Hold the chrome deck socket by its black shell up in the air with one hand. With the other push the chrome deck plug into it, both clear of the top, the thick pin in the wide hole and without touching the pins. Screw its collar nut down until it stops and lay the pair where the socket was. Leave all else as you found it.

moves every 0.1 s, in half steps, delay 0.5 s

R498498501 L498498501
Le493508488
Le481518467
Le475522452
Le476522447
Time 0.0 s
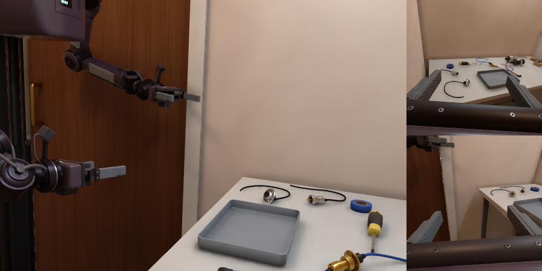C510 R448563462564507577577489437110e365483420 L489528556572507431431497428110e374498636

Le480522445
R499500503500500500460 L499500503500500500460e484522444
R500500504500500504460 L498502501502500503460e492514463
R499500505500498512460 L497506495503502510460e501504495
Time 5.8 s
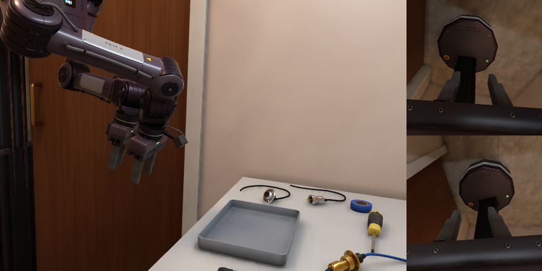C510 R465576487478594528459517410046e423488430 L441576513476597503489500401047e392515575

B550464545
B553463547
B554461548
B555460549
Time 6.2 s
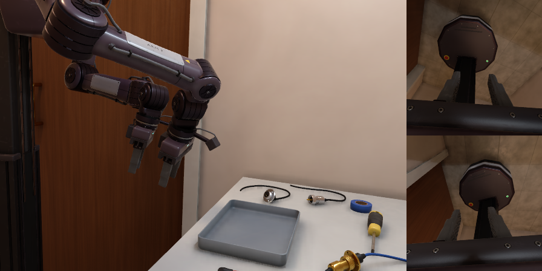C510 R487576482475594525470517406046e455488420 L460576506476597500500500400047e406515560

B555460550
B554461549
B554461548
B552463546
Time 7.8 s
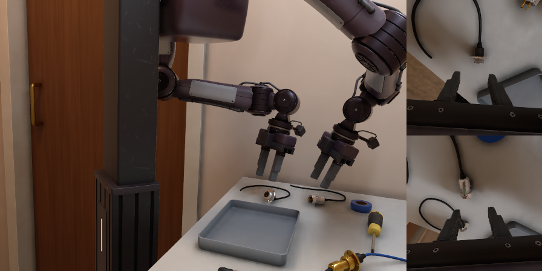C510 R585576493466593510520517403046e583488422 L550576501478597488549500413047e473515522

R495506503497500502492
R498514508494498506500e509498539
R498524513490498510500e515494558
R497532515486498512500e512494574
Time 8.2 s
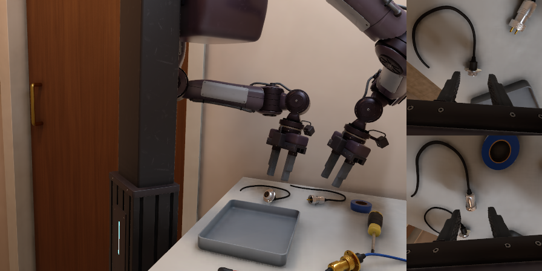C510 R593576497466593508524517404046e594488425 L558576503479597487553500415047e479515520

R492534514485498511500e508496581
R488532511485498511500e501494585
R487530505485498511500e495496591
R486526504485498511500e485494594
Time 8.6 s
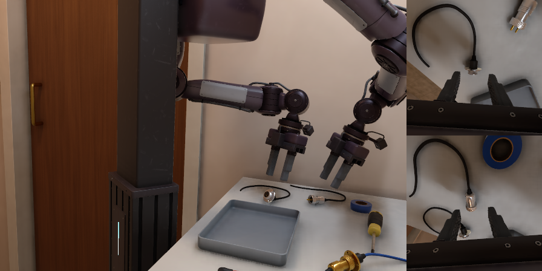C510 R592578498463593505524515404038e595488432 L557576503479597487553500415047e479515520

R488522503489498509500e480496585
R491516501491498505500e478500566
R492510498e487502538
R492504498e496500516
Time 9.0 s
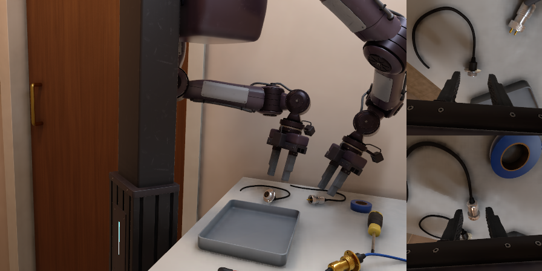C510 R591585500455589496524507403038e596487446 L557576503479597487553500415047e479515520

R495500499500500500500e499498510
hold
R497498499
R497498499500500500462
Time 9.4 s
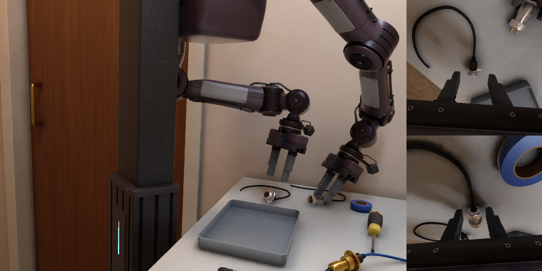C510 R589591501449585487525500403038e592486462 L557576503479597487553500415047e479515520

hold
hold
hold
hold
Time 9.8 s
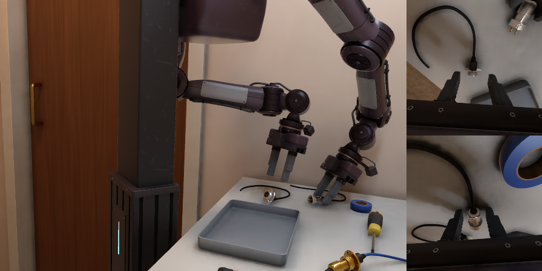C510 R588591501448585486525500403038e592486464 L557576503479597487553500415047e479515520

hold
hold
hold
hold
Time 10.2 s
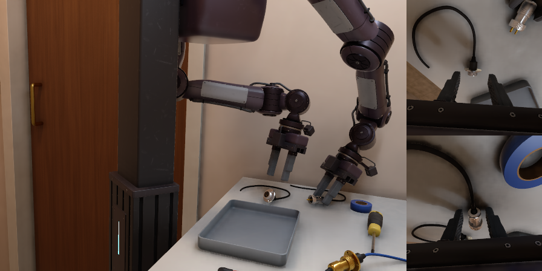C510 R588592501448584486525500403032e592486464 L557576503479597487553500415047e479515520

hold
R496496498
hold
R496496498
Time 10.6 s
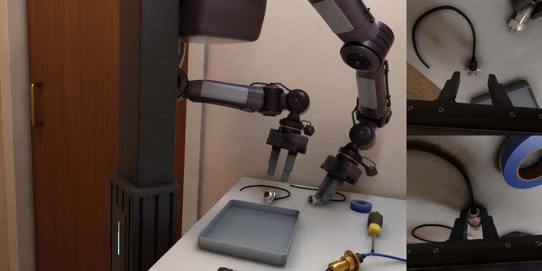C510 R588592501448585486525500403021e592486464 L557576503479597487553500415047e479515520

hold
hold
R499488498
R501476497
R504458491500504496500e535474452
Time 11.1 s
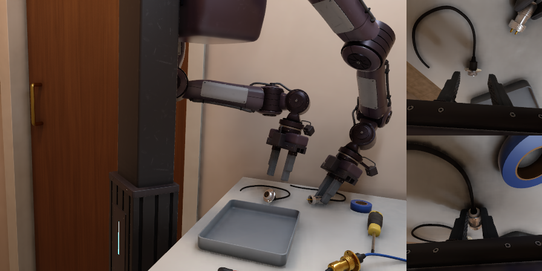C510 R588591500448585486525500403021e592486463 L557576503479597487553500415047e479515520

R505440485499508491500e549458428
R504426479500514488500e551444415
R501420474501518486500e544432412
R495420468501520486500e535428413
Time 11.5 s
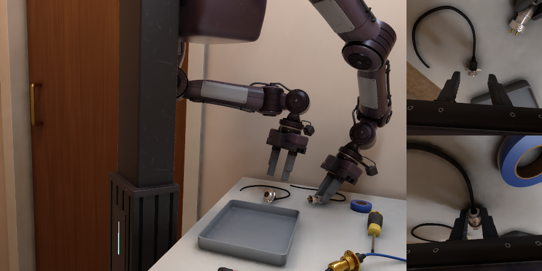C510 R588590500448585486525500403021e594485461 L557576503479597487553500415047e479515520

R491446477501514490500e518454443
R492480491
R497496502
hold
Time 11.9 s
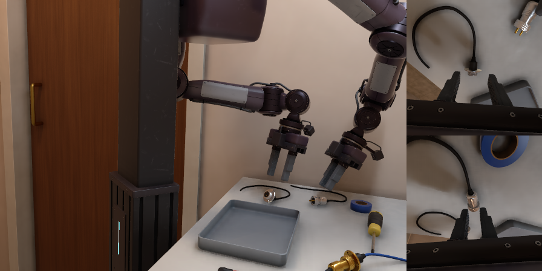C510 R590576497454589490517498402004e605473442 L557576503479597487553500415047e479515520

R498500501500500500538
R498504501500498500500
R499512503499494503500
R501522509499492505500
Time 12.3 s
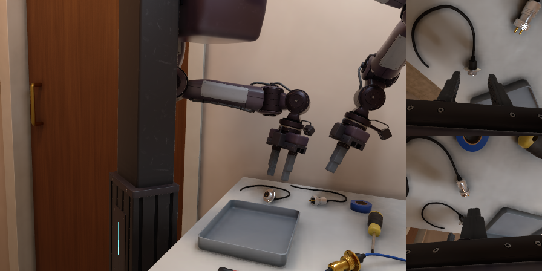C510 R590567492460591495509498400000e607467434 L557576502479597487553500415047e479515520

R501528513499492505500
R502534515500492504500
R502538515501492506500
R501538513500492507500
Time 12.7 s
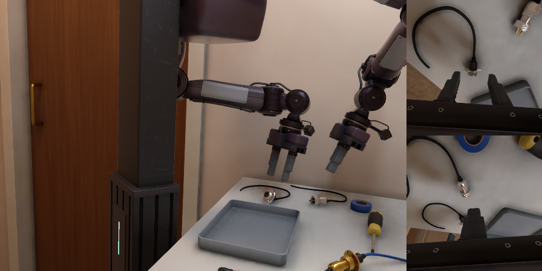C510 R590568493459591494510498400000e607467434 L557576503479597487553500415047e479515520

R500538512499492505500
R497538511500492504500
R494538510500492504500
R493534508499492505500
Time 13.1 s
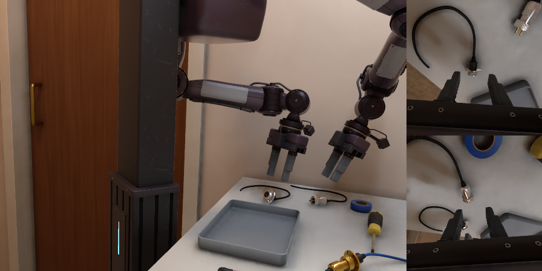C510 R591575496455589491517498401038e605472445 L557576503479597487553500415047e479515520

R490530503499492505500
R489524502500494504500
R493516500
R492508498
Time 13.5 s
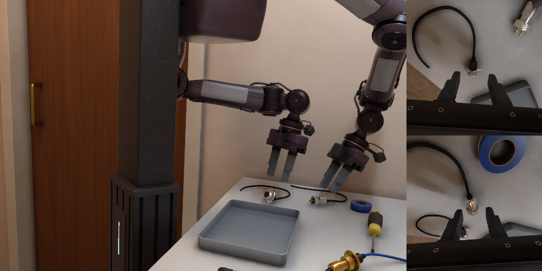C510 R591584498451586488523499403038e600477457 L557576503479597487553500415047e479515520

hold
R496500498
hold
R497498499500500500462
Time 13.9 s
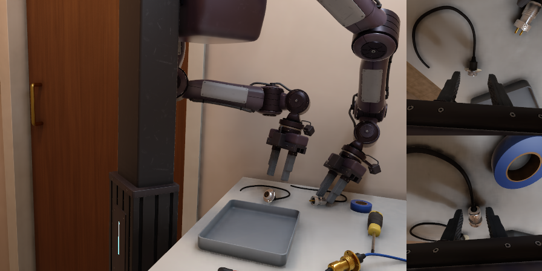C510 R590591499448584485528500404038e595481466 L557576503479597487553500415047e479515520

hold
hold
hold
hold
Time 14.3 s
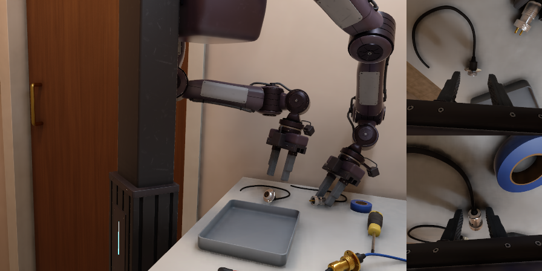C510 R590592499449584485528500404038e594481465 L557576503479597487553500415047e479515520

hold
hold
hold
hold
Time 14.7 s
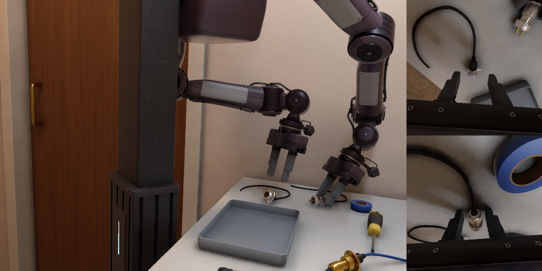C510 R590592499448584485528500404022e594481465 L557576503479597487553500415047e479515520

hold
R498488497
R499476494
R499458491500504496500
R502442487500508493500
R503426482501514490500
R500418477501518486500e538446406
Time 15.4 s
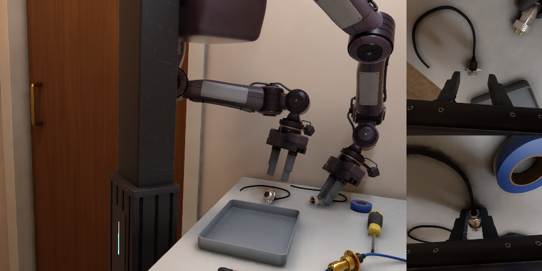C510 R590592499448584485528500404020e594481465 L557576503479597487553500415047e479515520

R495418471502520483500e531440410
R487424466503520485500e517448409
R485432467504520486500
R486444469502518487500
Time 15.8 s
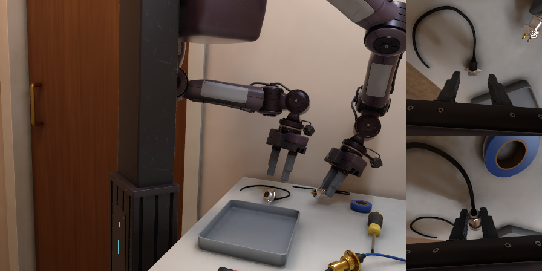C510 R591582497452587487523499403020e604474449 L557576503479597487553500415047e479515520

R489462476501516490500
R492478486500512493500
R494490494
hold
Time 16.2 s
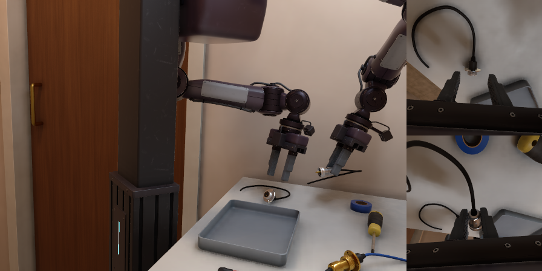C510 R590565490462592496508499400020e608462427 L557576503479597487553500415047e479515520

R496500500500500500500
hold
R497498499
hold
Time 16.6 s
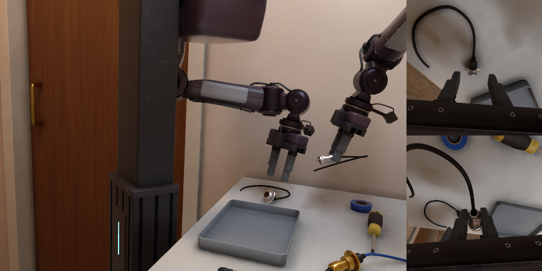C510 R589557485469595501497500400020e607459419 L557576503479597487553500415047e479515520

L496498505 B499499499
L497498511 B498498497
L498500513500498500500 B497497496
L498500513 B496496495
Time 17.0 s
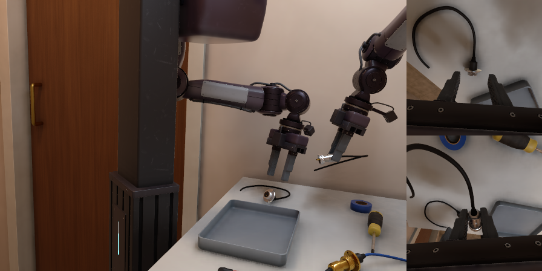C510 R588558485469595501497500400020e607460419 L557576503479597487553500415047e479515520

L498498517500498500500 B496495494
L499498522500496500500 B495495493
L498500524500496500500 B494494492
L497500527500496500500 B493493492
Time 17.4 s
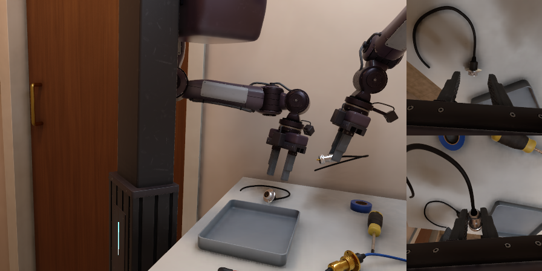C510 R588557484469595501496500400020e606459417 L557576503479597487553500415047e479515520

R496498500 L497498532500496500500 B493493491
L498498533500496500500 B492492489
L498498536500496500500 B491491488
L499500538502496499500 B491490488
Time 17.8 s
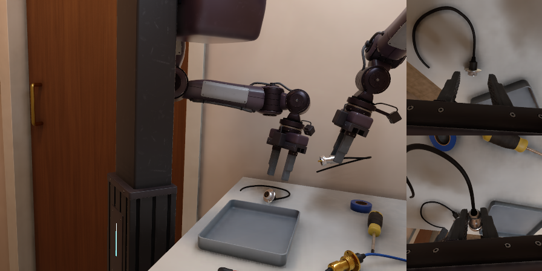C510 R588557480469595501495500400020e605459413 L557576503479597487553500415047e479515518

L499500538502494499500 B490490487
L499498542500494500500 B490490486
L497498543500494500500 B490490486
L498500545499494498500 B489489486
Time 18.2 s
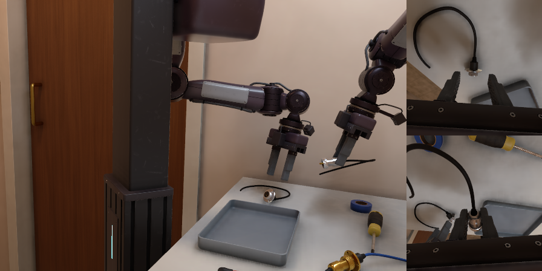C510 R587557472469595502491500400020e601460403 L557576503479597487553500415047e479515513

L499500547500494500500 B488488485
L498498545500494500500 B488488484
L499498547500494500500 B489489484
L498500549500494500500 B489488485
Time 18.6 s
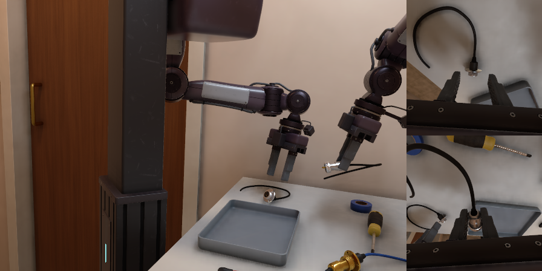C510 R585557461469595504487500401020e596460392 L557576503479597487553500415047e479515508

L498500549502494499500 B488488485
L498498549502494499500 B488488484
L497498548500494500500 B488489484
L496500546500494500500 B489489485
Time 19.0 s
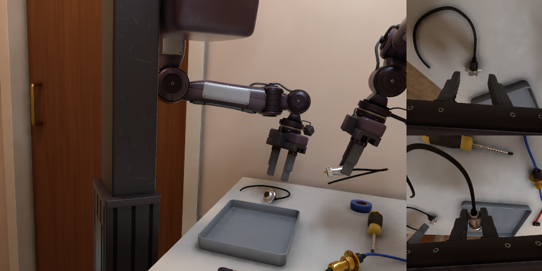C510 R582557450469595505482500402020e590459380 L557576503479597487553500415047e480515502

L498500545500494500500 B489489485
L501498546500494500500 B489488486
L499498542500494500500 B489489486
L498500540500494500500 B490490487
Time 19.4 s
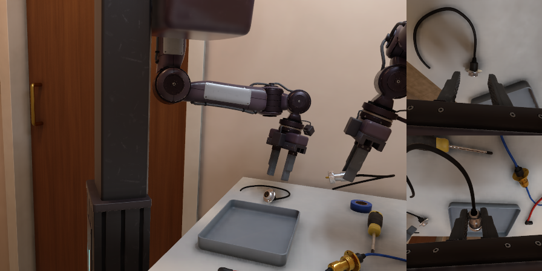C510 R579557439469595507478500403020e584459368 L557576504479597487553500415047e480515496

L497500539502494499500 B491490487
L497498539502496499500 B491491488
L500498537500496500500 B491492488
L501500534500496500500 B492492489
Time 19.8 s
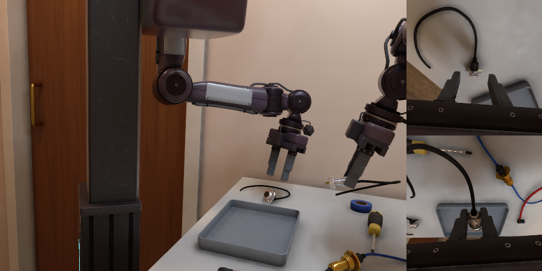C510 R576557428470595508473500404020e577460358 L557576504479597487553500415047e481515490

L498500529500496500500 B493492491
L497498527500496500500 B494493492
L498498524 B494494492
L499500522500498500500 B495495493
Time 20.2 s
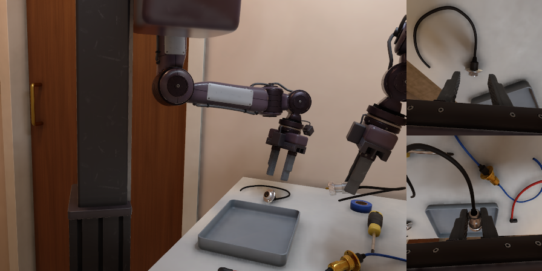C510 R572558419470595509470500405020e571460349 L557576503479597487553501415047e482515487

L497500518 B496496495
L497498515499498498500 B497497496
L498500513 B498498496
L500500507 B498498497
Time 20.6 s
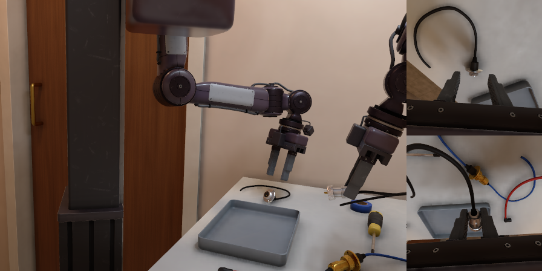C510 R570557412470595510467500406020e567460343 L557576503479597487554500416047e483516484

hold
hold
hold
hold
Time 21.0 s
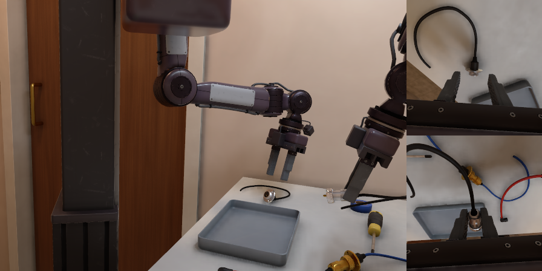C510 R568557409470595511465500406020e564460340 L557576504479597487553500415047e484516482

L497510502498500504491
L497522502493500508500
L496534500490500515500
L495540499489500518500
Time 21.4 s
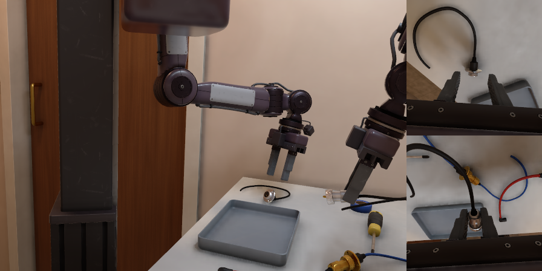C510 R568557408470595511465500406020e564460339 L557576503479597487553500415047e484516482

L492542498489500518500
L489538497488498519500
L488528495490498515500
L487520494494500510500
